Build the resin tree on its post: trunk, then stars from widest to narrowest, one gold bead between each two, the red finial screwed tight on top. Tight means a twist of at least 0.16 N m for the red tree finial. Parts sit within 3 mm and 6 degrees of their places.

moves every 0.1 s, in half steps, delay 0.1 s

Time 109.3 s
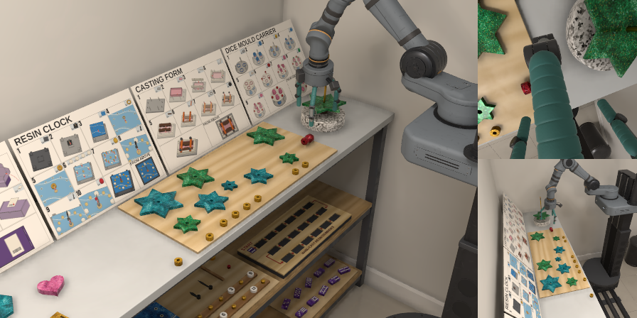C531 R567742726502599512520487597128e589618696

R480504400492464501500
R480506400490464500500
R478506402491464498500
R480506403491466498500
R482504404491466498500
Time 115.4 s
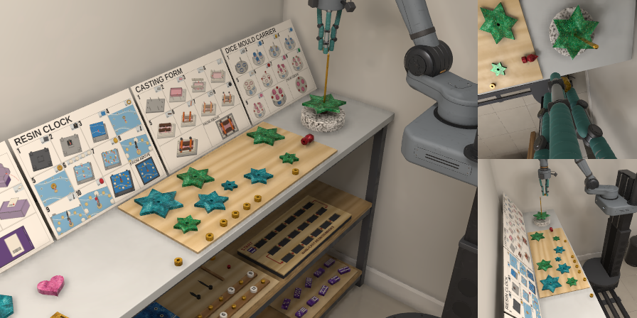C531 R575686743500600500517500598025e613606698

hold
hold
R508504526
R515506554
R521512576
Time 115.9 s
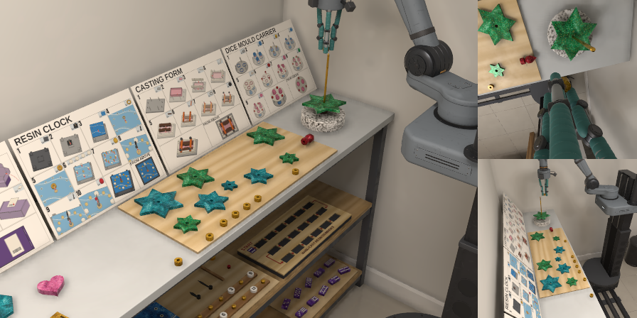C531 R577686748500600500517500598025e612608701

R522520581
R518526563
R510528540
R504526518
R501524506
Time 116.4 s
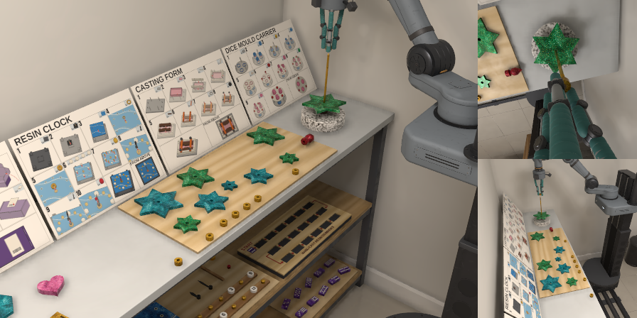C531 R581693762500600499517501598025e612616712

R500524500
R498526499503500500500
R500534500508500499500
R498548499517500498500
R498566499528502496500
